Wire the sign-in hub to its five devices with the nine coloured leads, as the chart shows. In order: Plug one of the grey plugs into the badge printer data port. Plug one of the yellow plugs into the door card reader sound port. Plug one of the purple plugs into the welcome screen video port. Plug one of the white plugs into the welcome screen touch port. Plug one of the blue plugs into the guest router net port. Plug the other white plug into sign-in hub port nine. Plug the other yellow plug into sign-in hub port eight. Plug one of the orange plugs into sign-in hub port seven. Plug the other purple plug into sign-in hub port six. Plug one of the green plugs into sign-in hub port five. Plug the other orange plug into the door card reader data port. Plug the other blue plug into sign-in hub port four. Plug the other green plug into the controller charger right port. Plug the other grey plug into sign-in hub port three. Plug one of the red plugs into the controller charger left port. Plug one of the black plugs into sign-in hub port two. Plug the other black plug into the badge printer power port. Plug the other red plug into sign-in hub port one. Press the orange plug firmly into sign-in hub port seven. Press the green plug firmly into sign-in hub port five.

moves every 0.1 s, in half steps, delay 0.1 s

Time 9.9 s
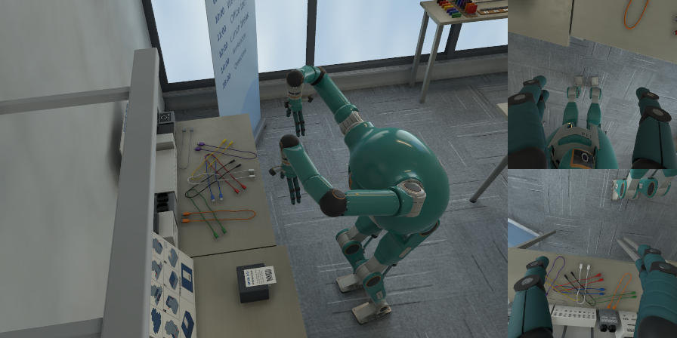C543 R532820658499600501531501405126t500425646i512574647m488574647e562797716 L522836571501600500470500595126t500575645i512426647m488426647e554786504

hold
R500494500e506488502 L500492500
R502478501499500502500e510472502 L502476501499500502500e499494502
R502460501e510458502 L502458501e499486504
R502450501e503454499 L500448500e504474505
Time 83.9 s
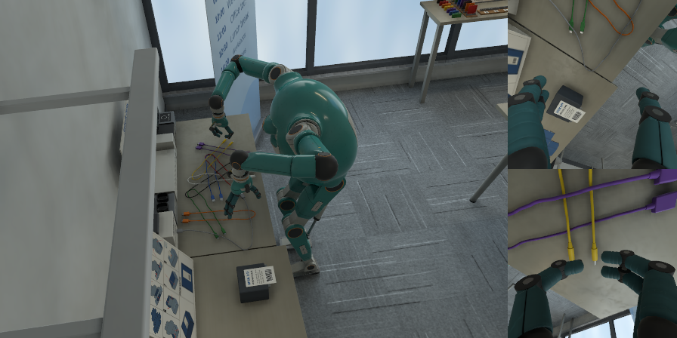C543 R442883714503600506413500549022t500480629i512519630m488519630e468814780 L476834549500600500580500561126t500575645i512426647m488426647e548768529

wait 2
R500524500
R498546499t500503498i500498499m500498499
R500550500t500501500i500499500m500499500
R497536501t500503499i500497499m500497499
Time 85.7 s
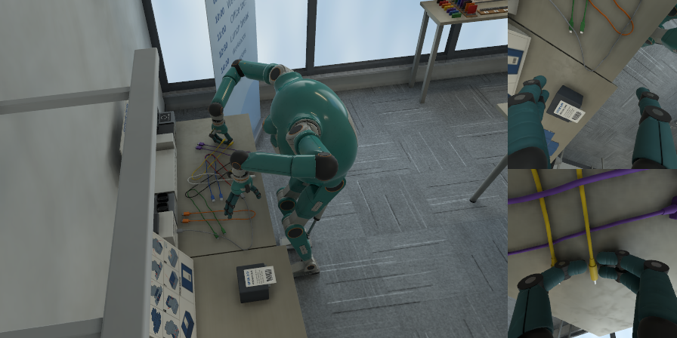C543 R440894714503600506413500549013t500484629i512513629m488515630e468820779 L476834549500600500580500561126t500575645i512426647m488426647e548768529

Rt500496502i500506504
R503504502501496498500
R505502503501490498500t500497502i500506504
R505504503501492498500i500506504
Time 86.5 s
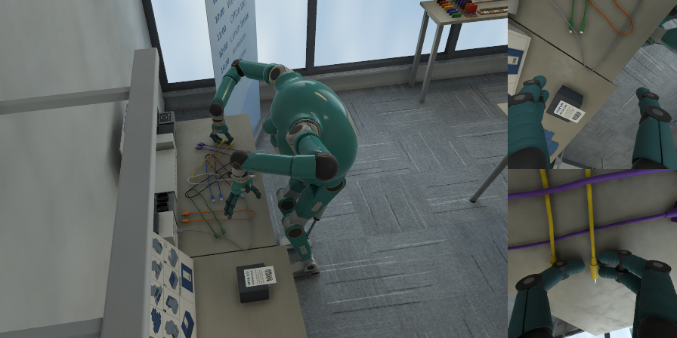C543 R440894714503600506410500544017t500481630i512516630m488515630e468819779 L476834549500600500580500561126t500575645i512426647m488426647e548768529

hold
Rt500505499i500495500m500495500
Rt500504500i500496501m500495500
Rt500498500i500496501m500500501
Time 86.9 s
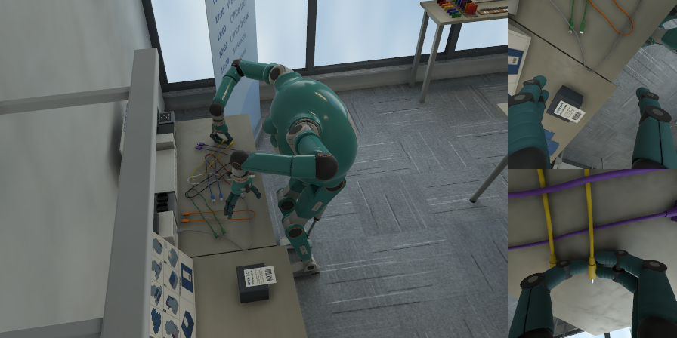C543 R440894715503600506410500544008t500486629i512512630m488511631e468819779 L476834549500600500580500560126t500575645i512426647m488426647e548768529

Rt500499500i500501501m500499500
Rt500502499i500499500m500497498
Rt500506497i500497499m500494497
Rt500507496i500496498m500493496
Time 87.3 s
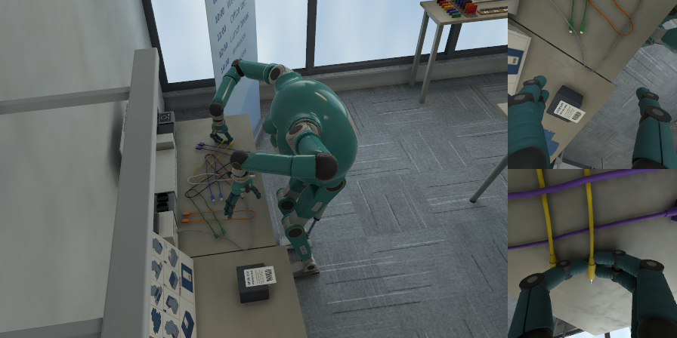C543 R440894715503600506410500545007t500486629i512510629m488510631e468819779 L476834549500600500580500561126t500575645i512426647m488426647e548768529

Rm500494497
Rt500506497i500496499
hold
R503494499
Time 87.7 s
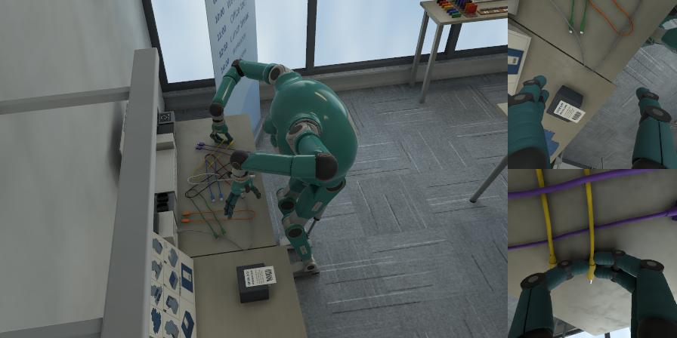C543 R440894715503600506410500545004t500488628i512509629m488509630e468819779 L476834549500600500580500561126t500575645i512426647m488426647e548768529

R503482499
R499466502
R499456502
R500458500
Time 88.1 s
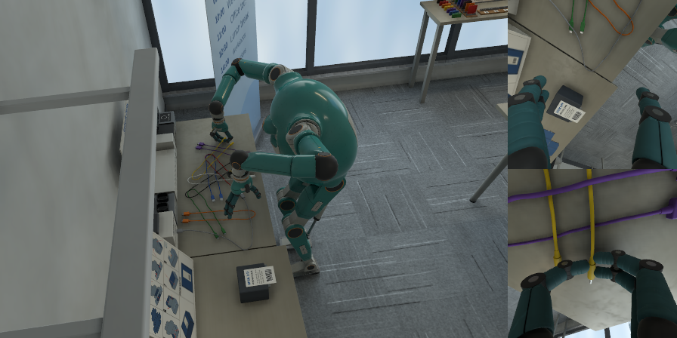C543 R441890715503600506410500545004t500488629i512509630m488509630e468818779 L476834549500600500580500561126t500575645i512426647m488426647e548768529

R498468499
R500480500
hold
hold
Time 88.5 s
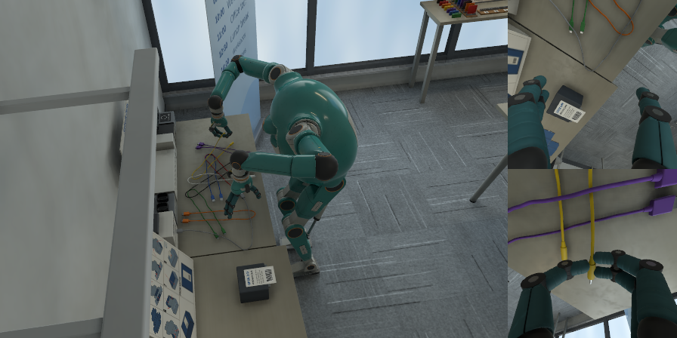C543 R441883715503600506410500545004t500488629i512509630m488509630e468814780 L476834549500600500580500561126t500575645i512426647m488426647e548768529

hold
hold
R492480480500480500500t500508496i500494497m500493496
R485458458498458499500t500510494i500492496m500491495e467486470
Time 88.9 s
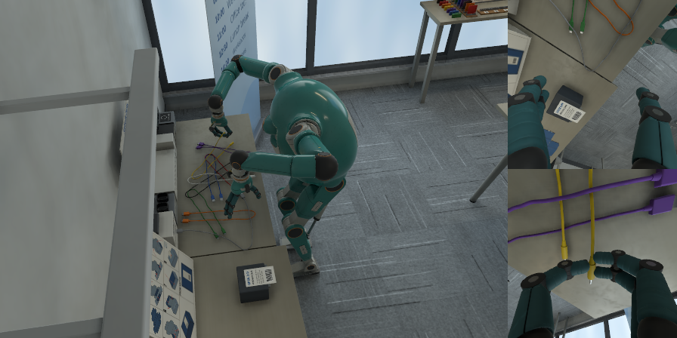C543 R441883715503600506410500545004t500488629i512509630m488509630e468814780 L476834549500600500580500561126t500575645i512426647m488426647e548768529

R482444446498438499500t500510494m500490495
R482440446498426499500t500510494
R484442450501418498500i500492496
R485446455504416501500t500511494
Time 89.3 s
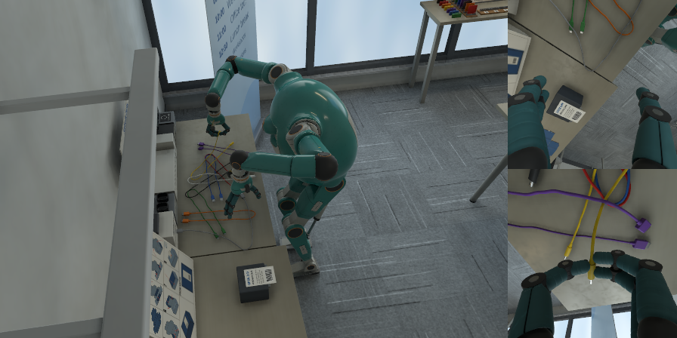C543 R437872705500600507400500503003t500488629i512509630m488509630e460811773 L476834549500600500580500560126t500575645i512426647m488426647e548768529

R489450460509416501500
R491452464509418504500
R490452469510416507500
R492454473509416508500
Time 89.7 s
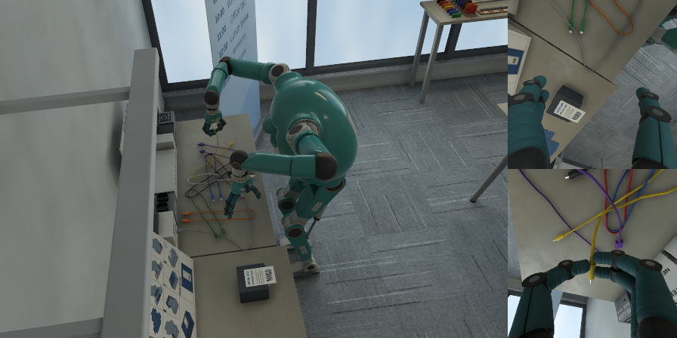C543 R434860696492599511418499443003t500489629i512509630m488509631e453806764 L476834549500600500580500561126t500575645i512426647m488426647e548768529

R494456477508418510500e491466489
R493458478506416512500e498466499
R494458481504416515500e506472512
R494458481501418516500e513474524
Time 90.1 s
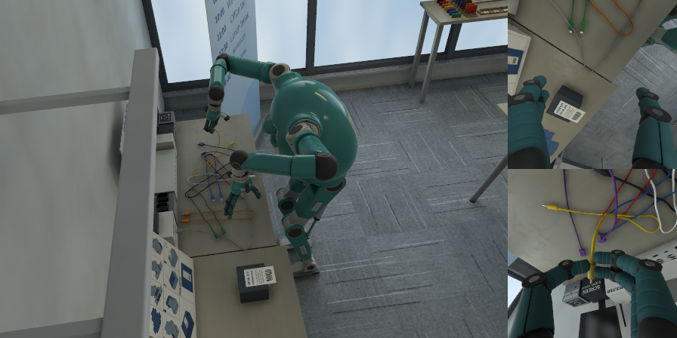C543 R433850690477597508468500405003t500489629i512509630m488509631e451800761 L476834549500600500580500560126t500575645i512426647m488426647e548768529

R494460484500418514500
R494456484495416514500
R495458487493416514500
R495458487490416515500
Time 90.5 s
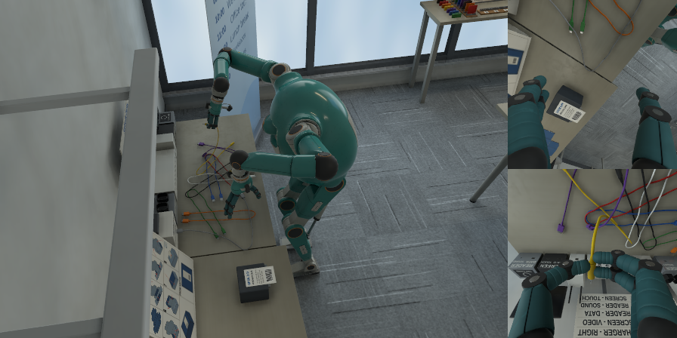C543 R431841686465593489530500405003t500489629i512509630m488509631e455794768 L476834549500600500580500561126t500575645i512426647m488426647e548768529

R494456488485418514500
R494454488484418513500
R494454488480418511500
R492452487477420508500
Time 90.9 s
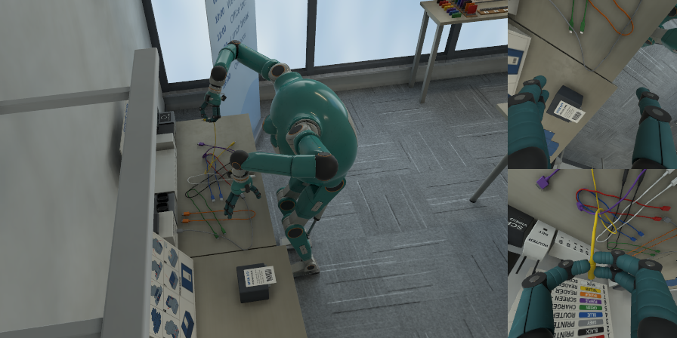C543 R430830683470586459580499440003t500489629i512509630m488509631e465792779 L476834549500600500580500561126t500575645i512426647m488426647e548768529

R492444487474422506500
R490438486469424506500
R491422484462442503500e485522487
R493404483454466500500e490516490
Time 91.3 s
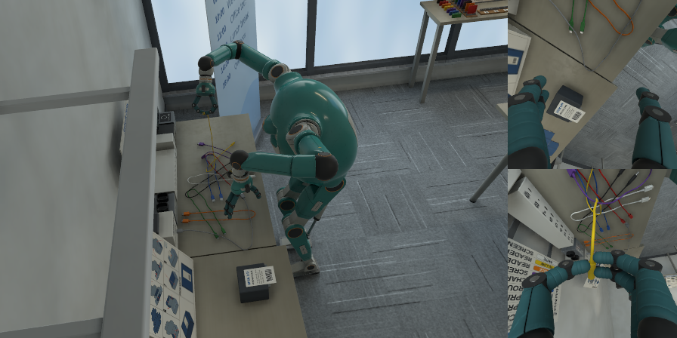C543 R429818679496575434600499494003t500489629i512509630m488509631e467795781 L476834549500600500580500561126t500575645i512426647m488426647e548768529

R494398484455484498500e495514497
R495408487459494496500e498514499
R497428491468498497500
R497448493477500498500
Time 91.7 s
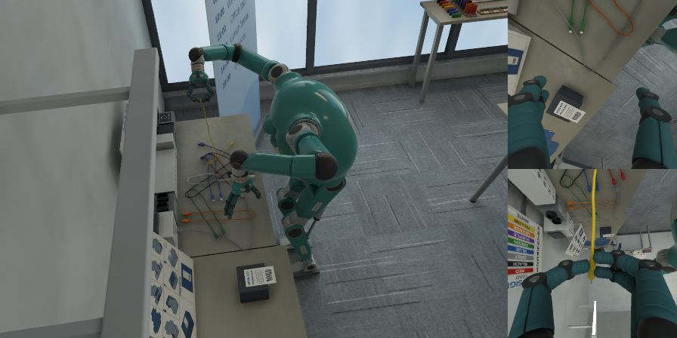C543 R428796676509550414599500510003t500489629i512509630m488509631e466798780 L476834549500600500580500560126t500575645i512426647m488426647e548768529

R499474494
R499490497496502499500
hold
hold
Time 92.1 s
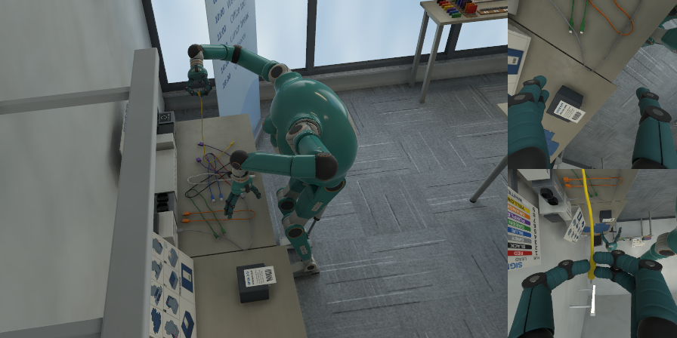C543 R427788675509540409599500510003t500489629i512509630m488509631e465799779 L476834549500600500580500560126t500575645i512426647m488426647e548768529

hold
hold
hold
hold
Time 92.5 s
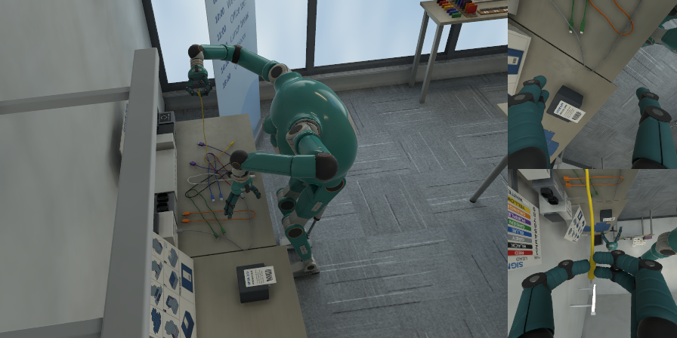C543 R427788675509540409600500510003t500489629i512509630m488509631e466799780 L476834549500600500580500561126t500575645i512426647m488426647e548768529

hold
hold
hold
hold
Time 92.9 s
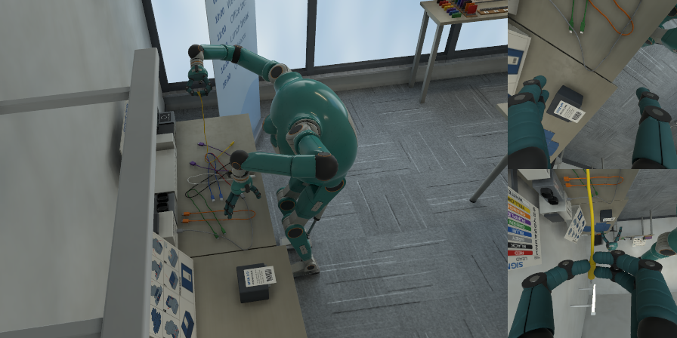C543 R427789675509540409600500510003t500489629i512509630m488509631e466799780 L476834549500600500580500561126t500575645i512426647m488426647e548768529

hold
hold
hold
R500494500498498499500
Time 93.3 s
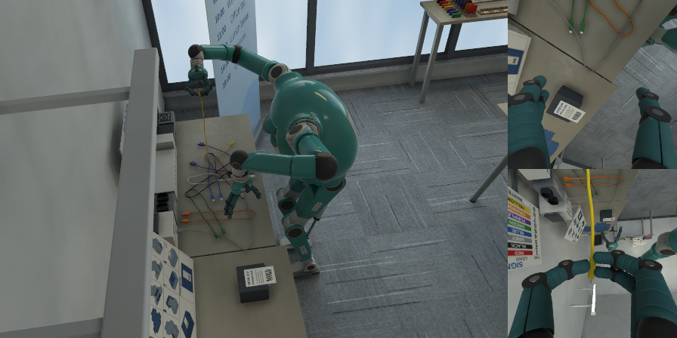C543 R427789675509540409600500510003t500489629i512509630m488509631e466799780 L476834549500600500580500561126t500575645i512426647m488426647e548768529

R501468503490498498500
R501440503480500498500
R502420501475502497500e498496499
R502410501475500497500e493490493
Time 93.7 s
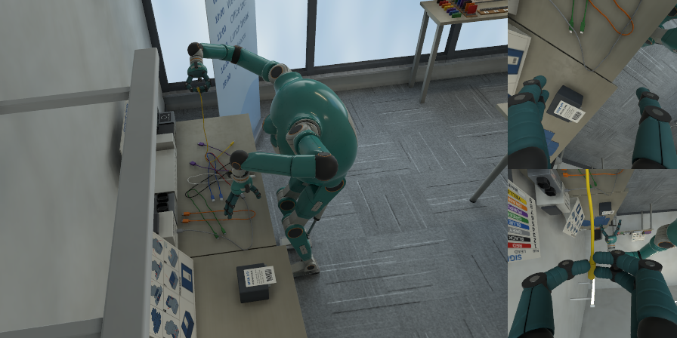C543 R427782675510533406599500510003t500489629i512509630m488509631e465800779 L476834549500600500580500561126t500575645i512426647m488426647e548768529

R501406503480500498500
R503408502487500498500e479488478
R503406502
R501406503497502501500
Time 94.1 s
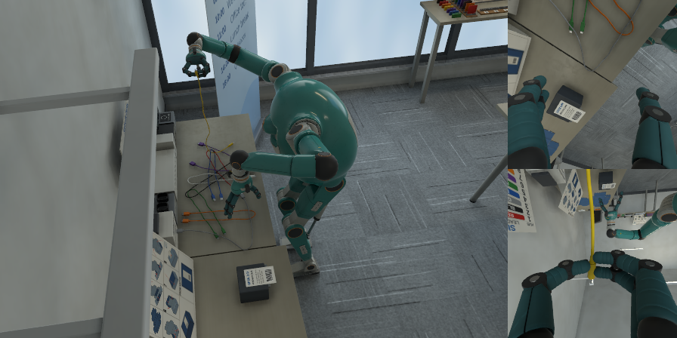C543 R428761676510519402599500511003t500489629i512509630m488509631e462797776 L476834549500600500580500561126t500575645i512426647m488426647e548768529

R501404503
R502406501e483442469
R503404502e487440469
R502404504e490440466
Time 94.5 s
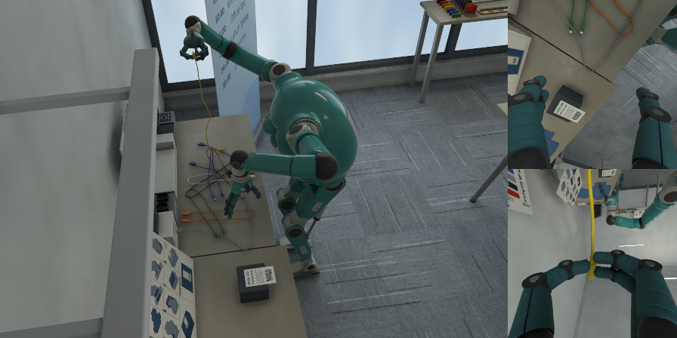C543 R429740677510518402599500510003t500489629i512509630m488509631e458787770 L476833549500600500580500560126t500575645i512426647m488426647e548768529

R501406503e490436459
R503402502e495432458
R503406502e499430456 Le500502500
R499410502e504430452
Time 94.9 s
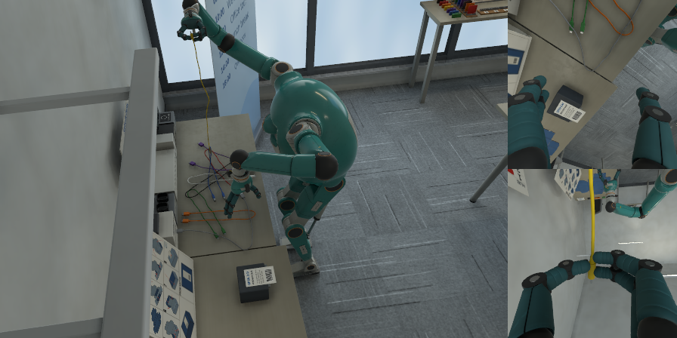C543 R430719677510518402599501511003t500489629i512509630m488509631e455772761 L476833549500600500580501561126t500575645i512426647m488426647e548767529

R503406502499502502500e509426448
R503416502e515428450
R501438503
R502456501
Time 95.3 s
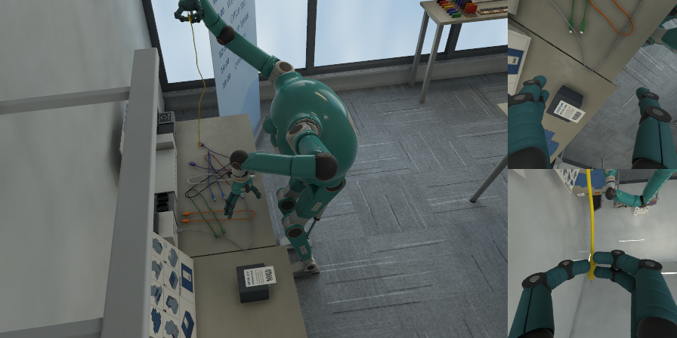C543 R430700678510518402600500510003t500489629i512509630m488509631e457756749 L476834549500600500580500561126t500575645i512426647m488426647e548768529

R499480502
hold
hold
R500500500
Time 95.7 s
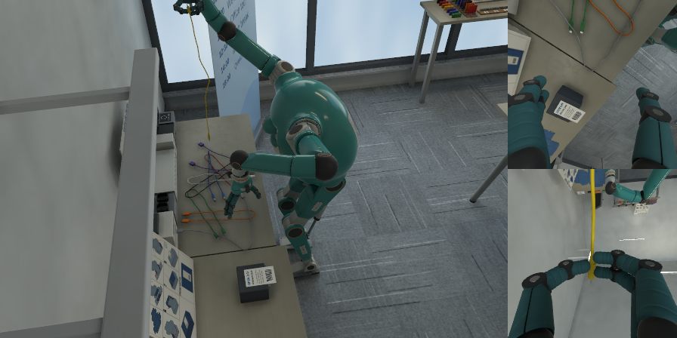C543 R431694678509518402600500510003t500489629i512509630m488509631e459750745 L476834549500600500580500560126t500575645i512426647m488426647e548768529

hold
hold
hold
hold
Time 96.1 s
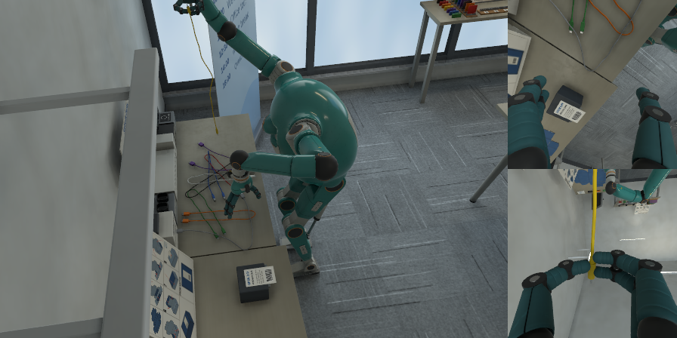C543 R431694678509518402600500510003t500489629i512509630m488509631e459750745 L476834549500600500580500561126t500575645i512426647m488426647e548768529

hold
hold
hold
hold
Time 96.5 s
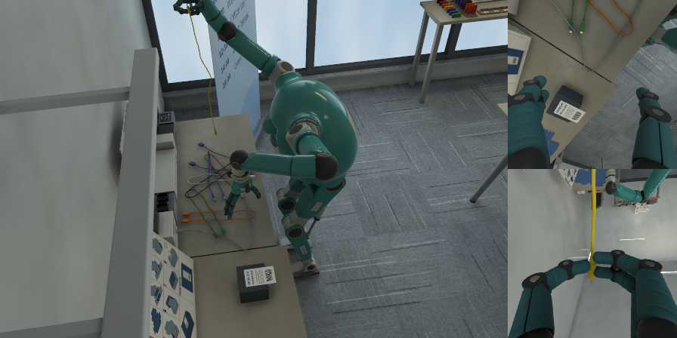C543 R431694678509518402600500510003t500489629i512509630m488509631e459750745 L476834549500600500580500561126t500575645i512426647m488426647e548768529

hold
hold
hold
hold
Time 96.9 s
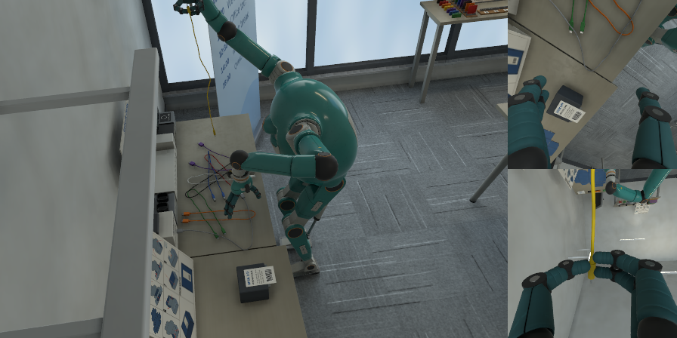C543 R431694678509518402600500510003t500489629i512509630m488509631e459750745 L476834549500600500580500561126t500575645i512426647m488426647e548768529

hold
hold
hold
hold
